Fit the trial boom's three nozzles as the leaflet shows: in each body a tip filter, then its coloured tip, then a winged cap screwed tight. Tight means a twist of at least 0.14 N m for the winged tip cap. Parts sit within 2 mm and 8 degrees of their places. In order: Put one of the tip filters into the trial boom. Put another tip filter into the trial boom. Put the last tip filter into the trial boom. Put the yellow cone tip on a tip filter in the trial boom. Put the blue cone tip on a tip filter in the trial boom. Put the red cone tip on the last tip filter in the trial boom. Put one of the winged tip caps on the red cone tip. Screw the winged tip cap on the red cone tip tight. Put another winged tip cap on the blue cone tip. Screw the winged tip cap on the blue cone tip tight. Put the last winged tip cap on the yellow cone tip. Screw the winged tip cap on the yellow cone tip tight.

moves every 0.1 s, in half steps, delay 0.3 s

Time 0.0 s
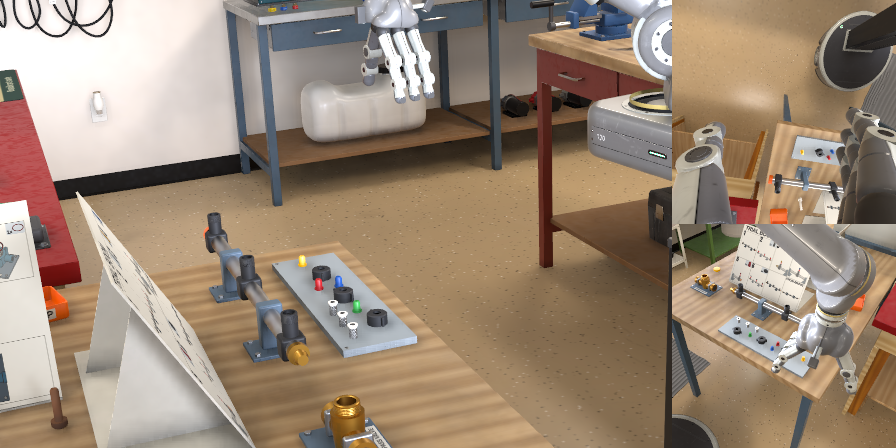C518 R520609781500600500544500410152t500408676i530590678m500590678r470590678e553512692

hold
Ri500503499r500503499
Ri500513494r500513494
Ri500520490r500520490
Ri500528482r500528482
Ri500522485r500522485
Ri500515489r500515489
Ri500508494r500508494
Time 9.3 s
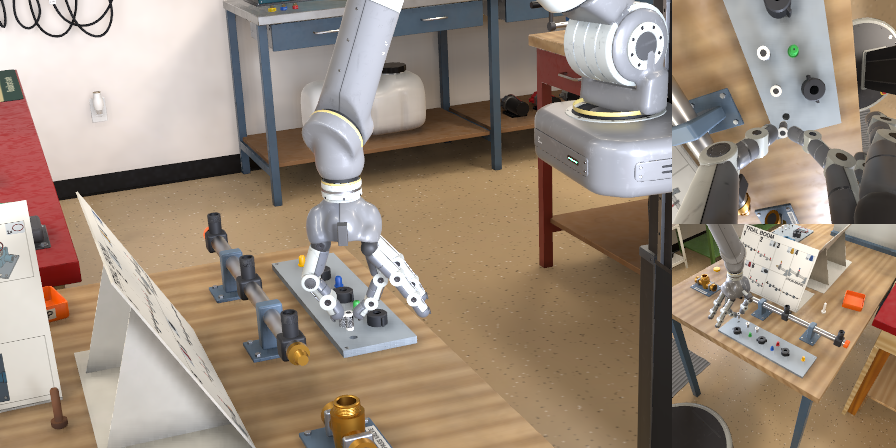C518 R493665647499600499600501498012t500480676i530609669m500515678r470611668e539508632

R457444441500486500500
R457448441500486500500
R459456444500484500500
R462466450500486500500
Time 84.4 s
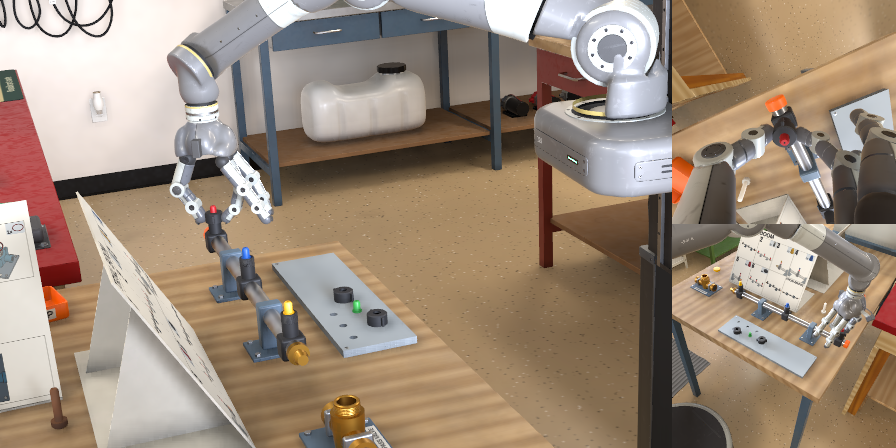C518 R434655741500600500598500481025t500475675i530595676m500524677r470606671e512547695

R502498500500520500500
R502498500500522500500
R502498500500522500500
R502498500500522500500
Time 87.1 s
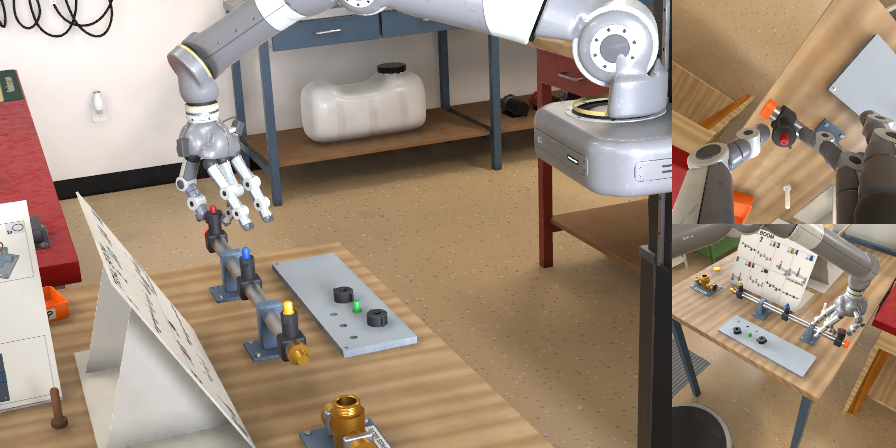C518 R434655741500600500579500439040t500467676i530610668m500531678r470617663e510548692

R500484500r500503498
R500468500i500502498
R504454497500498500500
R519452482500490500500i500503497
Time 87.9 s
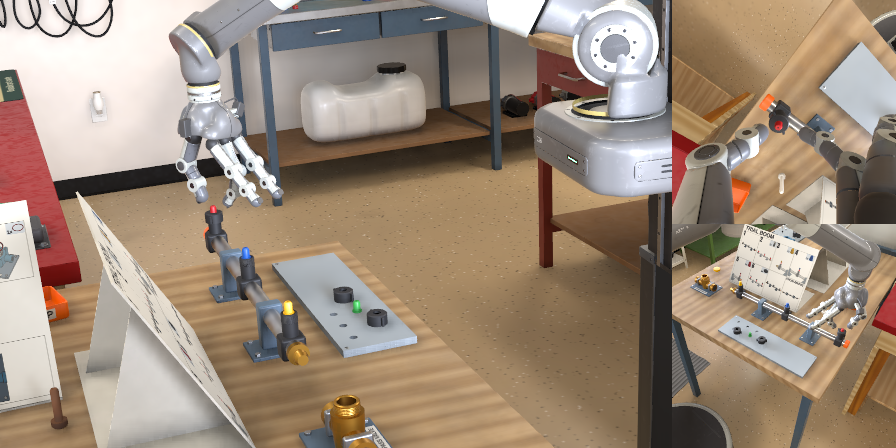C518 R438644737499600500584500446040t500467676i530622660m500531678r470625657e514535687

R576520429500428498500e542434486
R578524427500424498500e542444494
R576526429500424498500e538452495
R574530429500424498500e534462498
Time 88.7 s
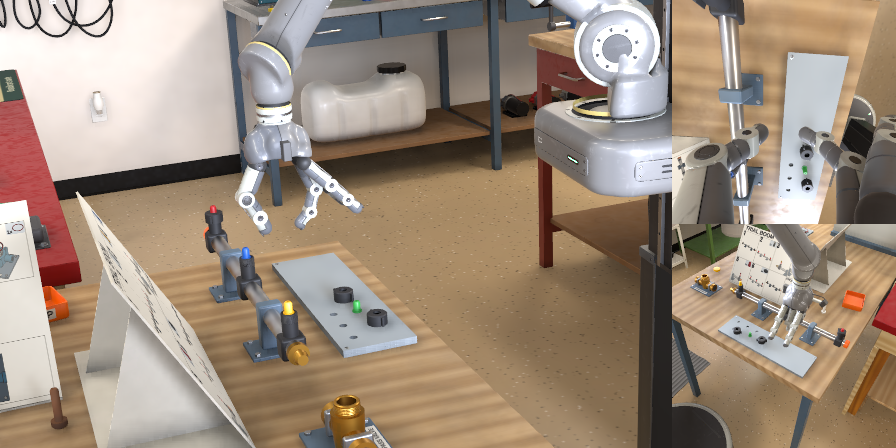C518 R472653706499600500589500546040t500467676i530622659m500531678r470625657e531509681

R559544444500426500500
R545542457498436500500
R533536469498446498500
R519528482500458498500
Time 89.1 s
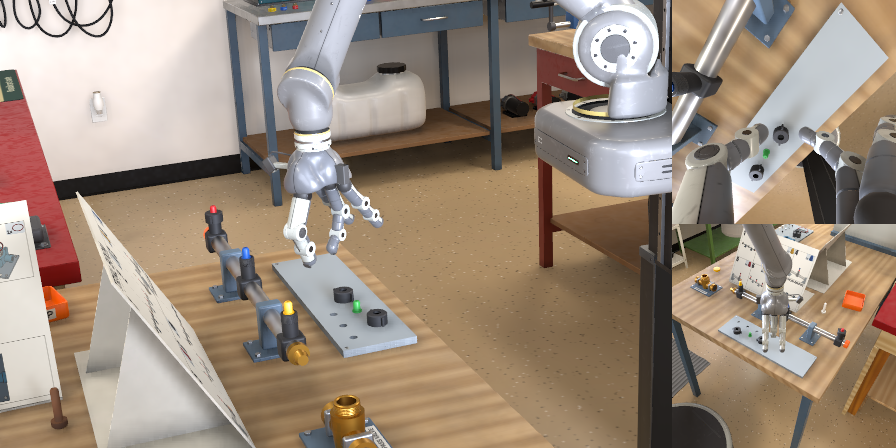C518 R487662693499600501547500588040t500467676i530622659m500531678r470625657e533506682

R509520492500472500500
R504512497500486500500
R500504500
R498498500500500500500
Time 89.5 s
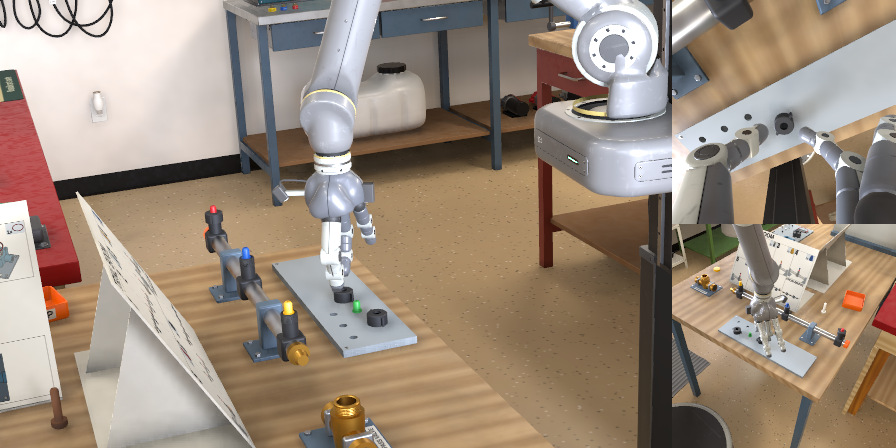C518 R492669688500600500515500599040t500467676i530622659m500531678r470625657e531509683

hold
hold
hold
R500510500
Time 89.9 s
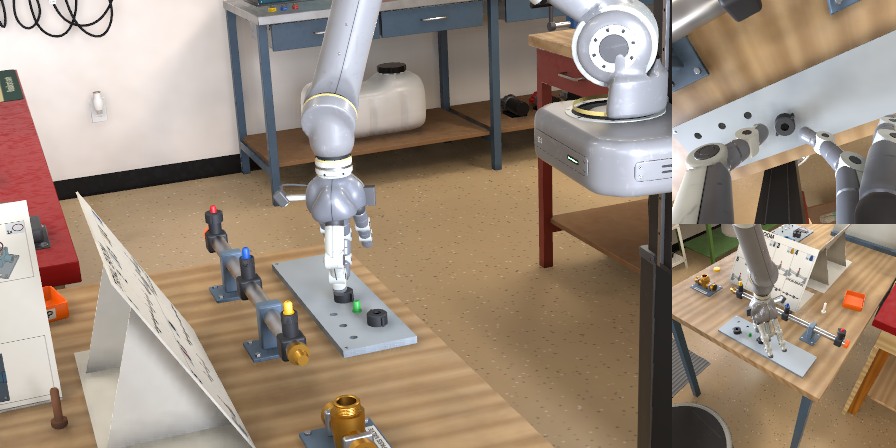C518 R492669688500600500513500599040t500467676i530622659m500531678r470625657e531509683

R500520500
R500524502
R502524502
R502518500
R500510500
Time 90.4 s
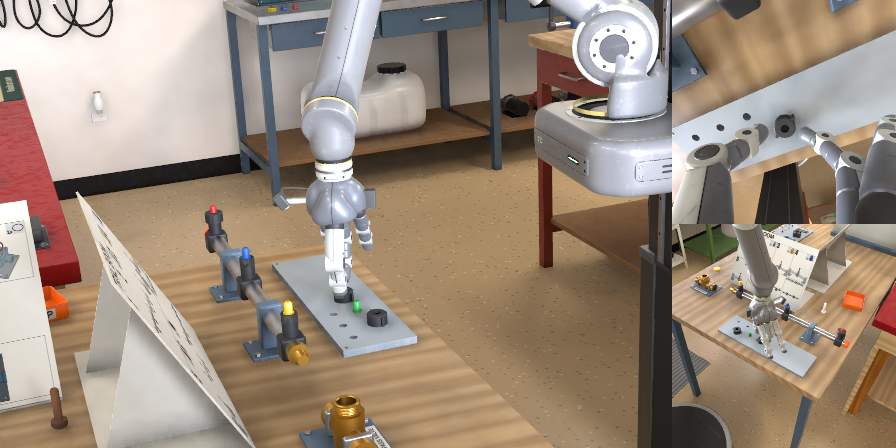C518 R492672688500600500513500599040t500467676i530622659m500531678r470625657e529512684

hold
hold
Rt500504500i500502498m500496500
Rt500505500
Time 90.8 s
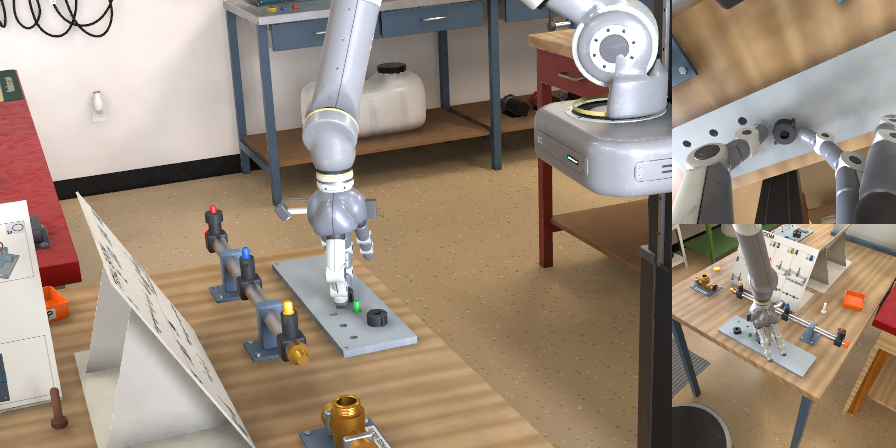C518 R492675688500600500513500599040t500467676i530622659m500531678r470625657e527514684

Rm500496500
R500502502t500505500i500503497m500496500
Rt500505500m500496500
Rm500496500
Rt500502499m500497499
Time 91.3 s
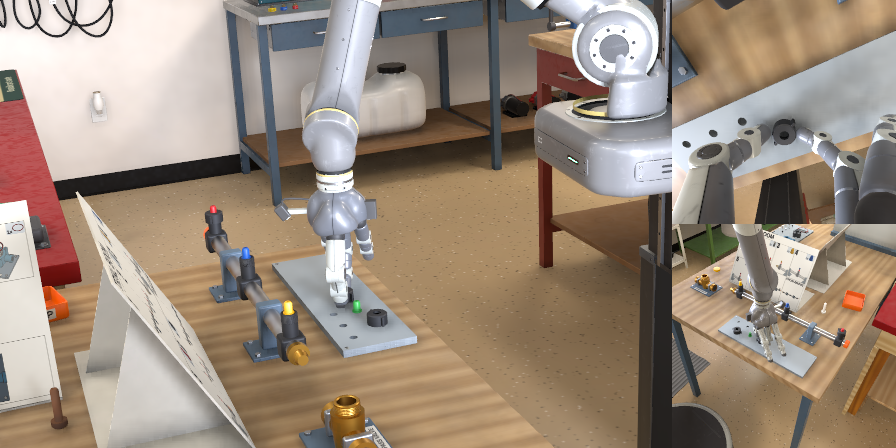C518 R492675688500600500513500599032t500471676i530621660m500526678r470625657e527514684

Rt500506498i500501499m500491497r500497502
Rt500510496i500497502m500484494r500493506
Rt500511496i500494505m500483494r500493506
Rt500511497i500493505r500492506
R500500500i500495504r500492506
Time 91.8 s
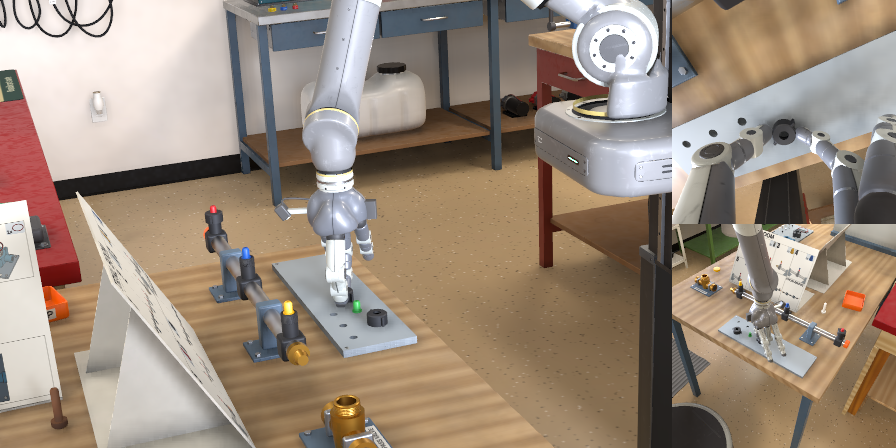C518 R492675688500600500513500599028t500473676i530620661m500524678r470623659e527514684

Ri500496503r500492506
R500498500i500494504r500492505
R500494500i500497502r500492505
R500488500r500492505
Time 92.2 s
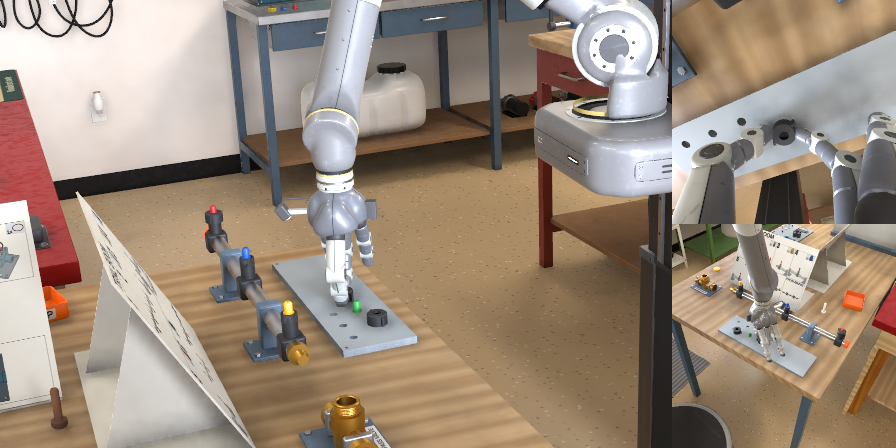C518 R492676688500600500513500599027t500474675i530611668m500524677r470614666e527514684

R502482500i500499501r500492505
R502476500
R500470500
R500464500i500500499r500499500
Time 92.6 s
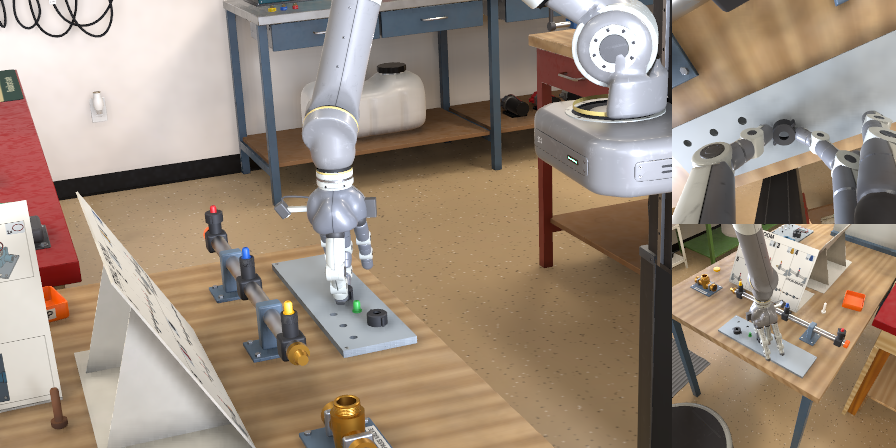C518 R492674689500600500513500599027t500474675i530608670m500524677r470605672e529512684

R500462500
R500462500i500500499e527476505
R500462500500498498500i500494503r500498501e528476507
R498462500500484498500i500492505r500496501e525478505
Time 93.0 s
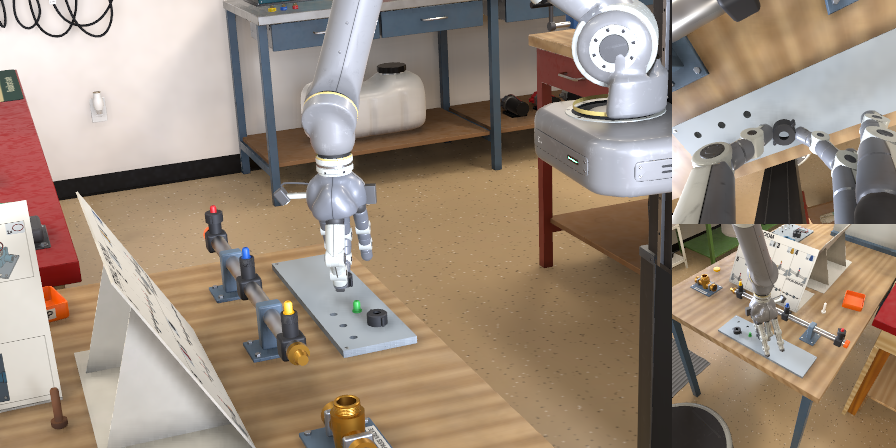C518 R492667689500600500513500599027t500474675i530606671m500524677r470599675e534507683

R493464497500468500500i500492504e526480507
R489464498500450500500e527484513
R487464498500432498500r500499501e524486520
R483466497500414500500i500497501e521490527
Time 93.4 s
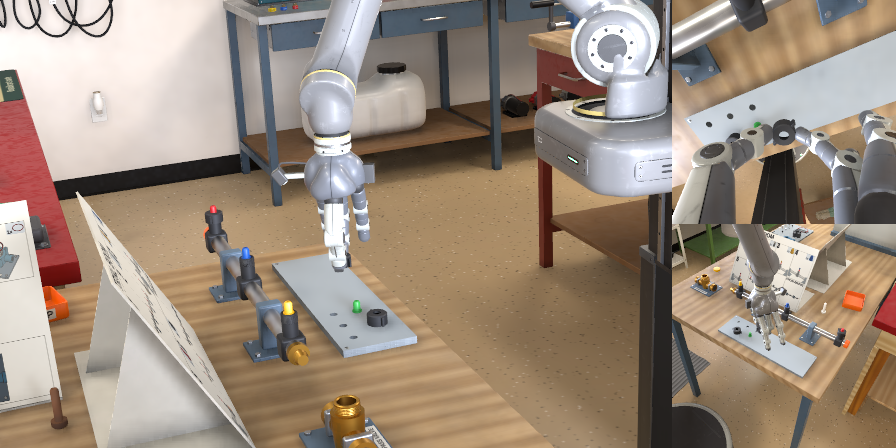C518 R492658688500600500505500600027t500474675i530601674m500524677r470597675e540502684

R479470496498400500500e518496531
R475474495500394498500e512504532
R471476495500392498500
R468480494500392500500
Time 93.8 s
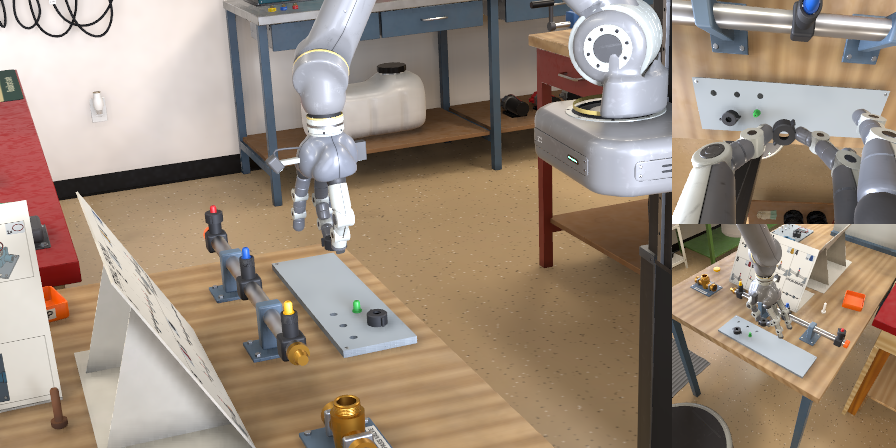C518 R488650688499600500449499586027t500474675i530596675m500524677r470595676e545499690

R466484494500394500500
R466486492500394500500
R466488494500396498500
R466492494500398498500e490526536
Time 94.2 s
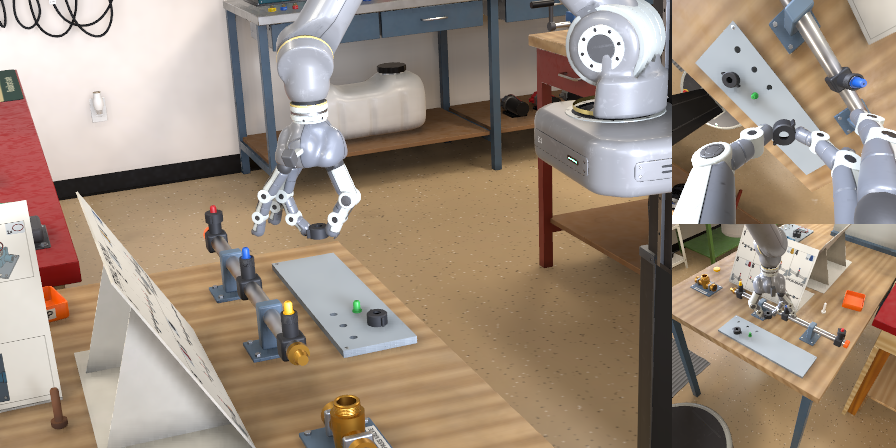C518 R482645686500600500402500520027t500474675i530595676m500524677r470595677e545501696

R464494492500398500500e488528537
R464494494500400500500e488528535
R466494492500402500500e488532535
R466498492500404500500
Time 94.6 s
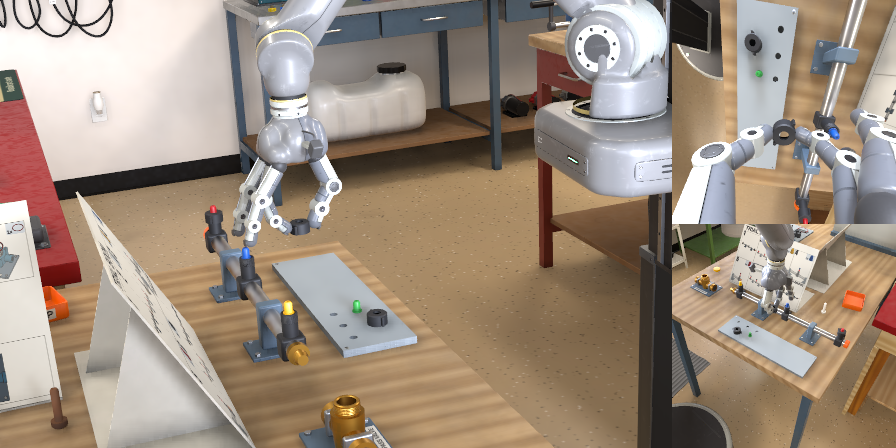C518 R474643685500600500418500443027t500474675i530595676m500524677r470595677e543507704

R466498494500404500500
R466500492500404500500
R466500492500404502500
R468500494500406502500e483532519
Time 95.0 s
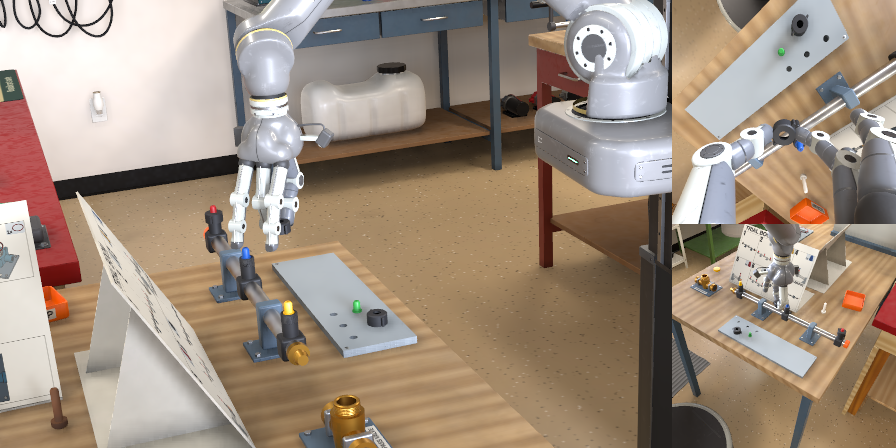C518 R467642683501600500479500402027t500474675i530595676m500524677r470595677e540514710

R471502495500408500500e487548537
R473504495500408500500e487566551
R475502496500414502500e489556539
R479500496500424502500e488532514
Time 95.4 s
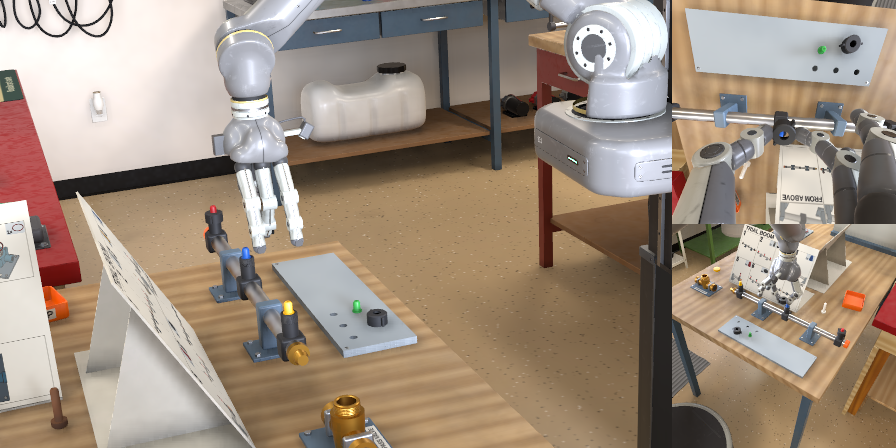C518 R459642681500600500550500414027t500474675i530595676m500524677r470595677e536522715

R487500494500440500500
R493502495500458500500
R496502499500476500500
R498500500
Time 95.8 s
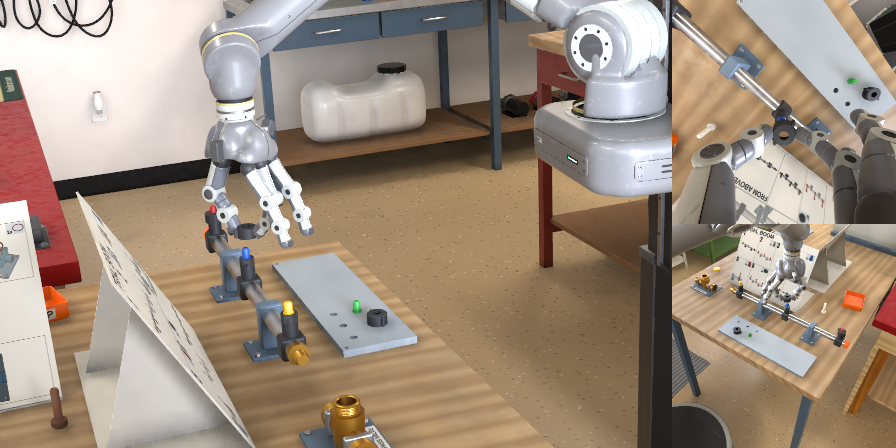C518 R454642681500600500592500460027t500474675i530595676m500524677r470595677e534531720

hold
hold
R500508502500498500500
R502516502500496500500
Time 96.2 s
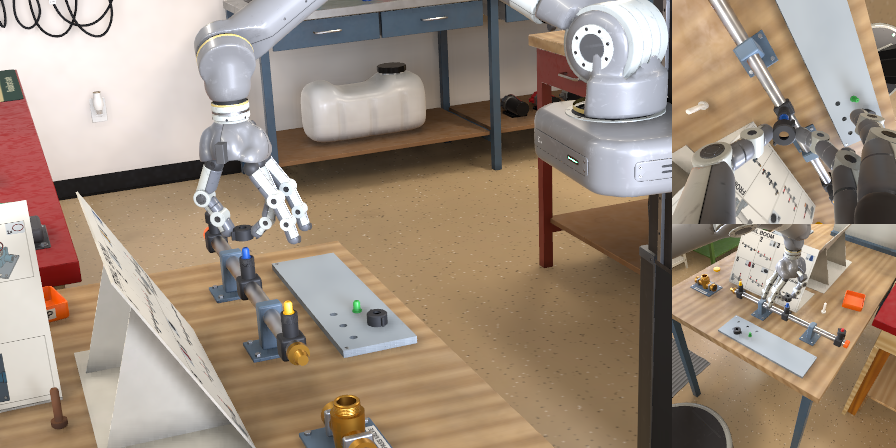C518 R453642680500600500597500474027t500474675i530595676m500524677r470595677e533531720

R502522502500494500500
R500522502500492500500
R500522502500488500500
R500522500500486502500
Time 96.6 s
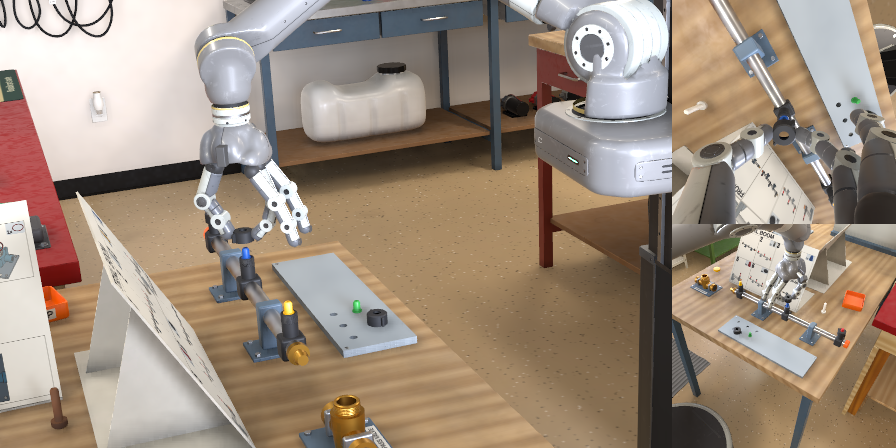C518 R454645680500600500597500476027t500474675i530595676m500524677r470595677e533532720

R500520500500486502500
R500518500500488500500
R500516500500490500500
R500514500500490500500
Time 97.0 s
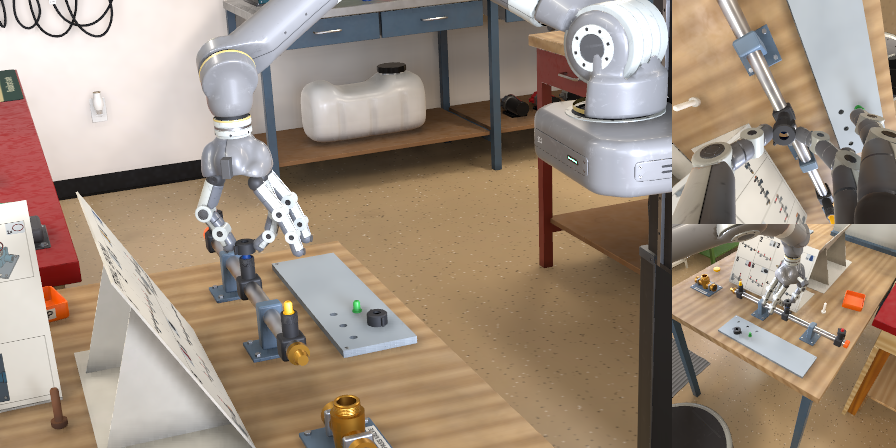C518 R454650681500600500599500486027t500474675i530595676m500524677r470595677e531535721

R500508500500492500500
R500504500
R500502500500510500500e501506506
R500502500500524500500
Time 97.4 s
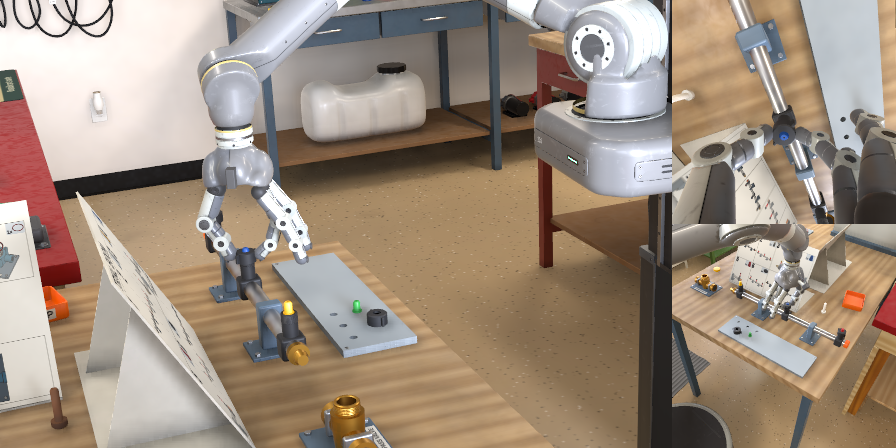C518 R454653681500600500600500494027t500474675i530595676m500524677r470595677e530537721

R500502500500544500500
R500502500500562500500
R500502498500580500500e494468469
R500502498500596500500e488442437
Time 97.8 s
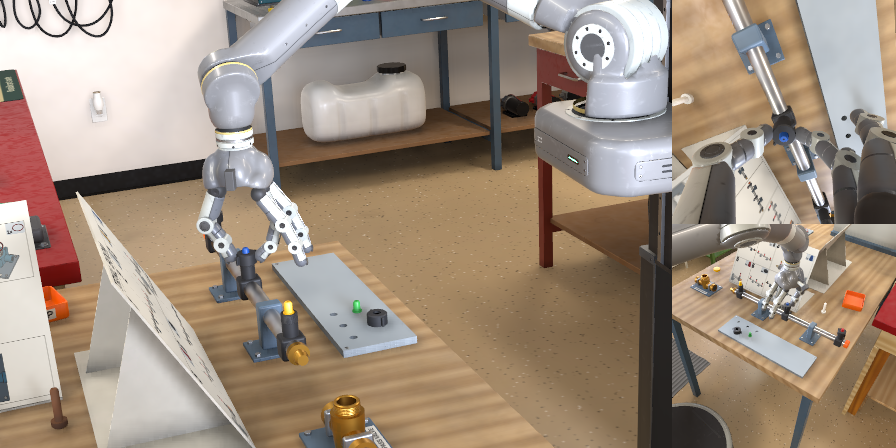C518 R454653681500600500598500481027t500474675i530595676m500524677r470595677e530537721

R500504498500602500500e487434419
R500502500500602500500e489448427
R500502500500602500500
R498502500500602500500
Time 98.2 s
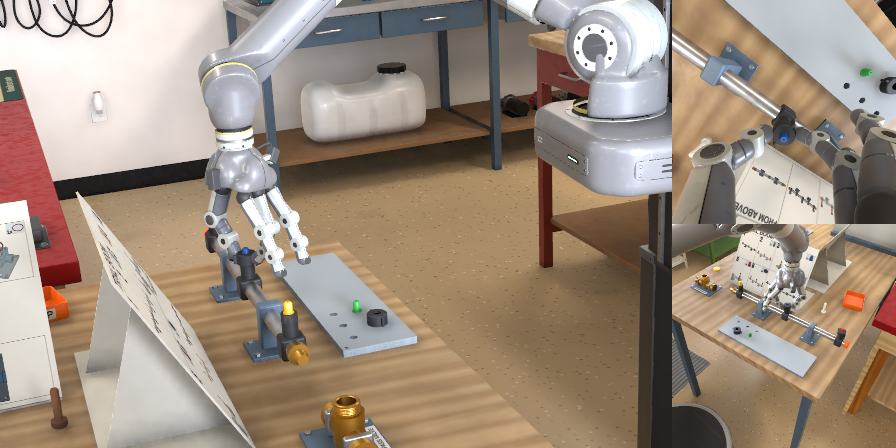C518 R454654681500600500566500425027t500474675i530595676m500524677r470595677e528527709

R500502500500602500500
R500502500500600500500
R498502500500602500500
R498502500500606500500
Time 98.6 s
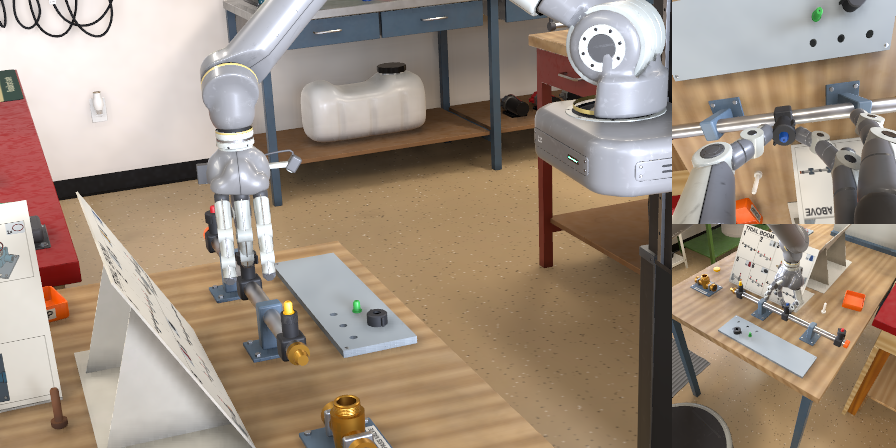C518 R454654681500600500493500400027t500474675i530595676m500524677r470595677e527521700

R500502500500606500500
R500502500500606500500
R498502500500608500500
R500502500500606500500e495494472
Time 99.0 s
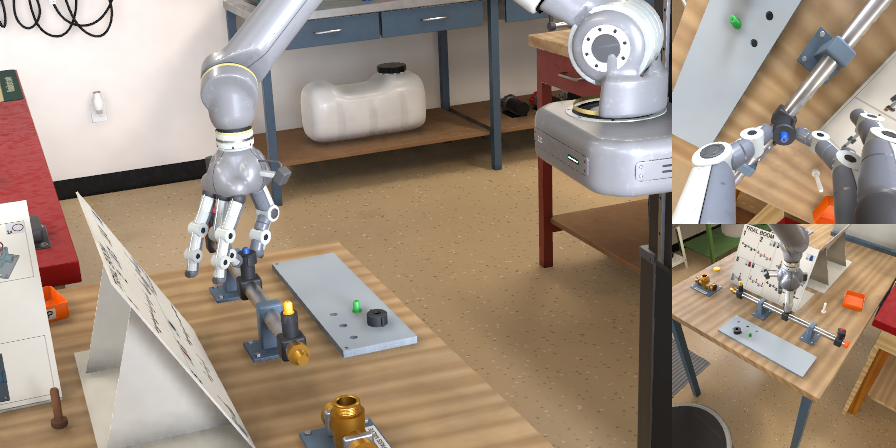C518 R454654681500600500423500436027t500474675i530595676m500524677r470595677e526518693

R500502500500606500500
R500502500498608500500
R500502500500608500500
R500502500500606500500
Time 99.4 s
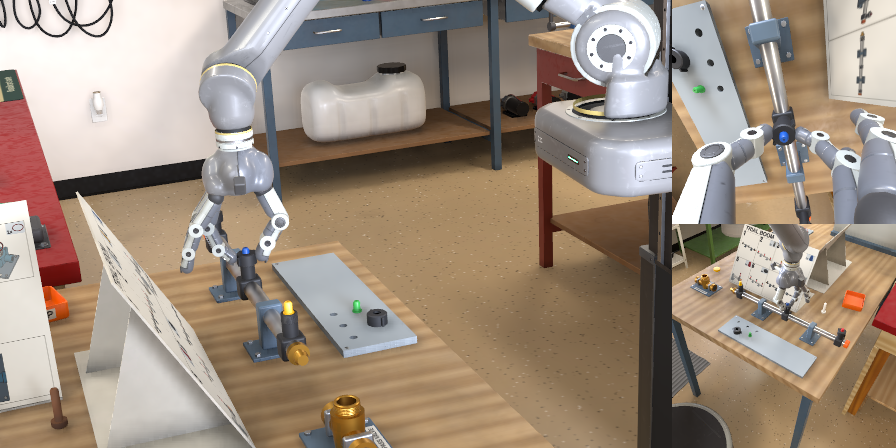C518 R454654681500600500401500513027t500474676i530595676m500524677r470595677e525516686

R500502500500606500500
R500502500500606500500
R500502500500606500500
R500502500500606500500e495502464
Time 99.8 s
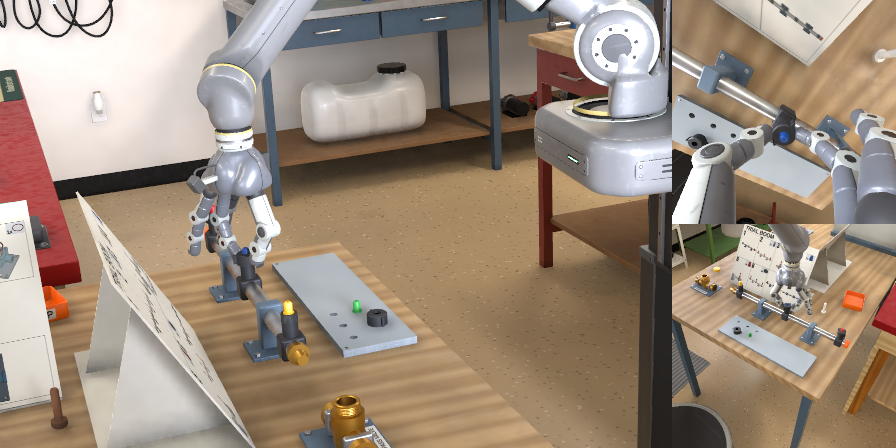C518 R454654681500600500443500582027t500474676i530595676m500524677r470595677e524515677

R500502500500606500500
R500502500500606500500
R500502500500604500500
R500502500500598500500
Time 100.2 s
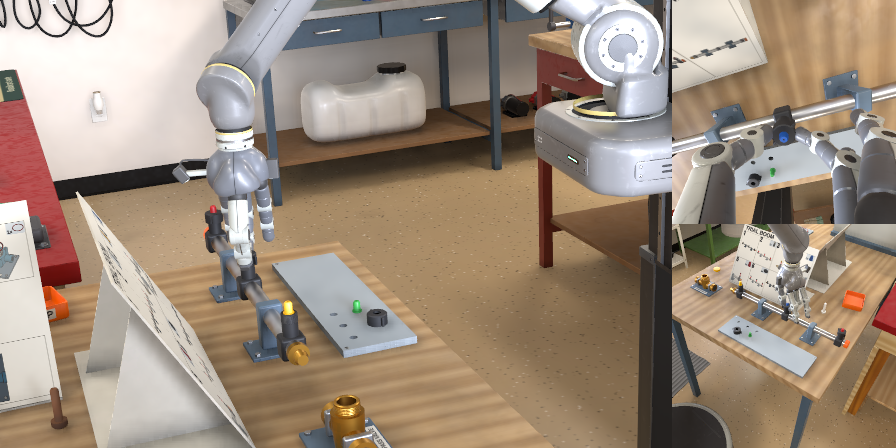C518 R454654681500600500522501598027t500474676i530595676m500524677r470595677e523515668

R500502500500584500500
R500502500502566500500e496508476
R500502500502540500500
R500502500500516500500
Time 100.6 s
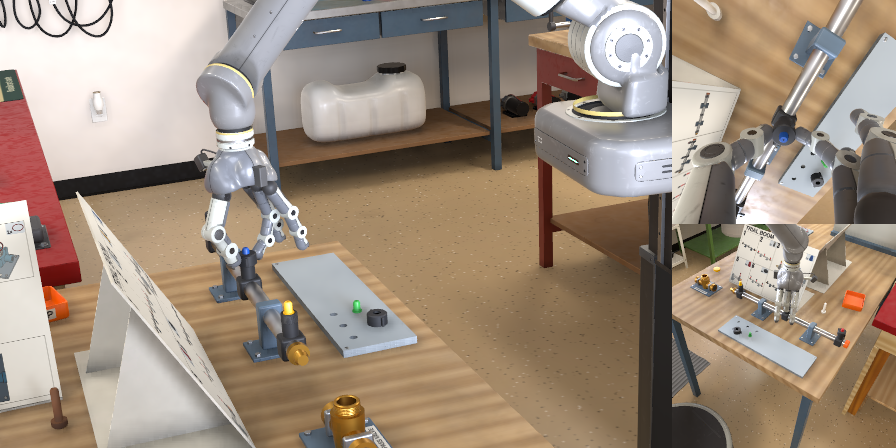C518 R454654681499600499584501554027t500474676i530595676m500524677r470595677e522517659

hold
hold
R500502500500494500500t500508497m500489497
R500502500500488500500t500502499m500497499
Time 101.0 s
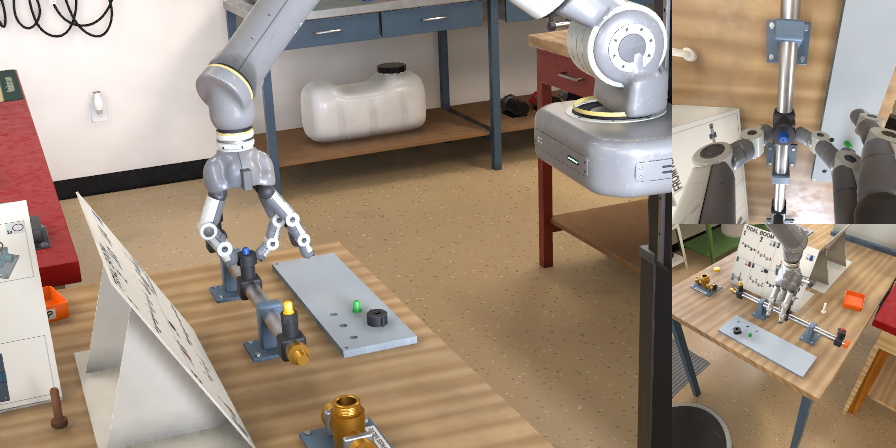C518 R454654681499600500595501531027t500474676i530595676m500524677r470595677e522517657

R500502500500478500500t500499500m500501500
R500502500500466500500t500498500m500502500
R500502500500448500500t500496500m500503500
R500502500500432500500t500495500i500502499m500504500r500502499
